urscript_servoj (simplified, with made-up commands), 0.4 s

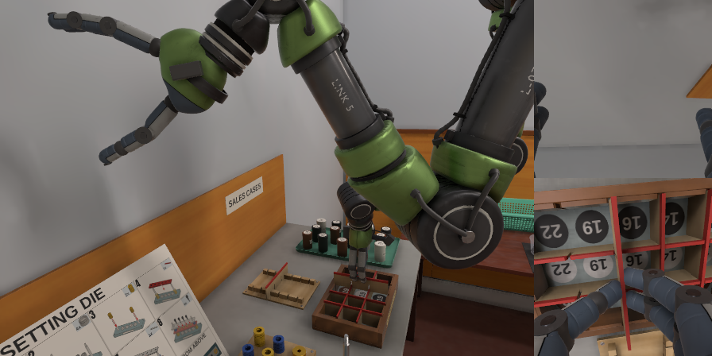R joints -30 -5 86 -28 -100 -59, 371 -93 81, -1 11 -99, 2 99 11, 0, tips 0 -8 144, 12 7 146, -12 7 146. L joints 27 14 137 0 -108 0, 559 469 600, 88 46 -13, -11 -6 -99, 126, tips 0 75 145, 12 -74 147, -12 -74 147. Torso joints 813. Base. Camera 201 748 604, 44 -86 -28, -90 -44 -6
right: servoj([-0.5319, -0.0802, 1.5058, -0.4932, -1.7454, -1.0313])
right: rq_move(255)
right: set_thumb([0.000, -0.008, 0.144])
right: set_index([0.012, 0.007, 0.146])
right: set_middle([-0.012, 0.007, 0.146])
left: servoj([0.4748, 0.2378, 2.3968, -0.0059, -1.8892, 0.0046])
left: rq_move(0)
left: set_thumb([0.000, 0.075, 0.145])
left: set_index([0.012, -0.074, 0.147])
left: set_middle([-0.012, -0.074, 0.147])
set_torso([0.813])
set_base([0.000, 0.000, 0.0000])

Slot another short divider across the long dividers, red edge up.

right: servoj([-0.5431, -0.0918, 1.5098, -0.4983, -1.7303, -1.0093])
right: set_thumb([0.000, 0.006, 0.138])
right: set_index([0.012, -0.004, 0.141])
right: set_middle([-0.012, -0.004, 0.141])
set_base([0.000, 0.000, 0.0002])
